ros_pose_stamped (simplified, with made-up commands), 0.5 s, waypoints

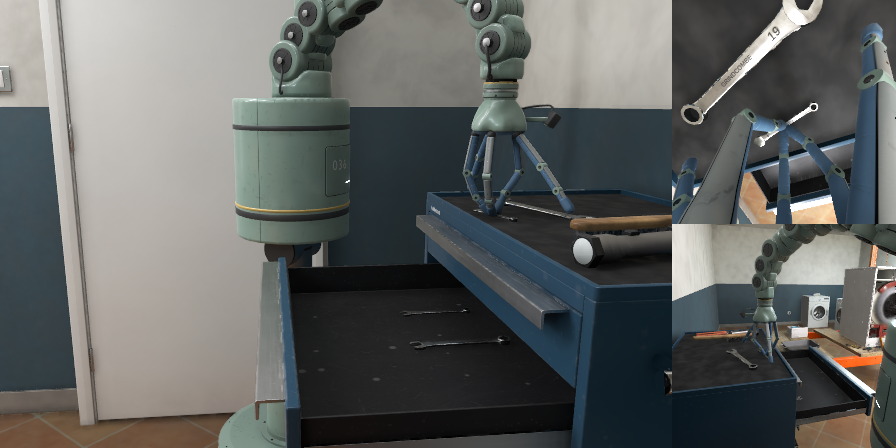R 557 -193 214, 0 0 -100, -63 -78 0, 0, tips 0 -5 190, 135 -44 168, 4 6 192, -4 6 192, -134 -44 169. Camera 792 -1234 400, -46 86 -20, 88 47 0
pose: {position: {x: 0.5566, y: -0.1935, z: 0.2139}, orientation: {x: -0.942, y: 0.335, z: 0.000, w: 0.001}}
gripper: {position: 0.0002}
thumb: {thumb_x: 0.0000, thumb_y: -0.0046, thumb_z: 0.1903}
index: {index_x: 0.1351, index_y: -0.0439, index_z: 0.1685}
middle: {middle_x: 0.0044, middle_y: 0.0060, middle_z: 0.1917}
ring: {ring_x: -0.0040, ring_y: 0.0055, ring_z: 0.1919}
little: {little_x: -0.1342, little_y: -0.0436, little_z: 0.1689}

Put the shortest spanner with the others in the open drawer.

pose: {position: {x: 0.5564, y: -0.1933, z: 0.2256}, orientation: {x: -0.942, y: 0.335, z: 0.000, w: 0.001}}
gripper: {position: 0.0000}
thumb: {thumb_x: 0.0000, thumb_y: 0.0060, thumb_z: 0.1857}
index: {index_x: 0.1216, index_y: -0.0395, index_z: 0.1787}
middle: {middle_x: -0.0026, middle_y: -0.0034, middle_z: 0.1865}
ring: {ring_x: 0.0035, ring_y: -0.0050, ring_z: 0.1869}
little: {little_x: -0.1203, little_y: -0.0389, little_z: 0.1798}
